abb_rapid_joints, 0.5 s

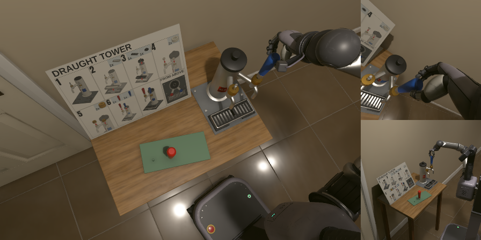R joints 158 41 55 92 -77 -90 66, 484 -188 1142, 0 0 -100, 88 -47 0, 28, tips 10 18 104, 20 58 105, 5 59 106, -8 36 46. Torso joints 647. Base. Camera 371 255 1668, 21 -24 -95, -60 -80 7
MoveAbsJ [157.6,40.7,55.3,91.9,-77.2,-90.1,65.6], vmax, fine, tool0;
g_MoveTo 27.7;
Set_thumb [9.6,18.3,104.3];
Set_index [20.4,58.0,105.3];
Set_middle [4.6,59.1,105.6];
Set_ring [-8.2,36.2,46.4];
Set_torso [646.7];
Set_base [0.0,0.0,0.0];

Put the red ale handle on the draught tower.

MoveAbsJ [157.9,39.7,55.7,90.1,-76.5,-91.0,64.7], vmax, fine, tool0;
g_MoveTo 44.9;
Set_thumb [12.5,10.6,104.4];
Set_index [20.4,67.1,105.3];
Set_middle [4.6,67.5,105.5];
Set_ring [-8.2,34.7,52.3];
